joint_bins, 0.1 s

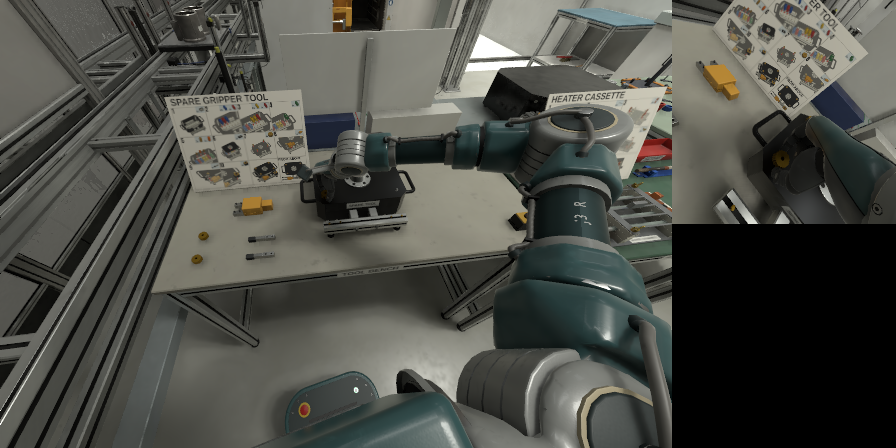R joints 99 49 -111 106 59 -50 61, 589 -134 955, 0 2 -100, 98 19 1, 13, tips 14 27 124, 15 66 126, 7 45 70, -10 42 62, -22 41 56. Torso joints 707. Base. Head -17 52. Camera 126 -26 1421, 59 -18 -79, -29 -96 0

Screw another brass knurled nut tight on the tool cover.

128 128 128 128 128 128 128 46 125 129 128 131 128 128 128 128 128 128 128 128 128 128 128 128 128 128 128 128 128
